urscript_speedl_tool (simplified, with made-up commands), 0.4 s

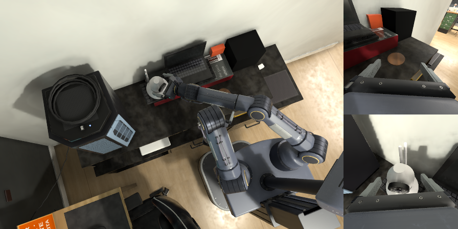R -70 1252 451, -73 56 38, 46 0 89, 110. L 279 1349 337, 39 39 83, 90 0 -43, 110. Camera 1440, -1 97 22, 100 1 0

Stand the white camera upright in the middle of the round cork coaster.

right: speedl(in_tool([0.001, -0.001, 0.054, -0.02, -0.01, 0.01]), a=5)
right: rq_move(0)
left: speedl(in_tool([0.000, 0.000, 0.000, 0.00, 0.00, 0.00]), a=5)
left: rq_move(0)
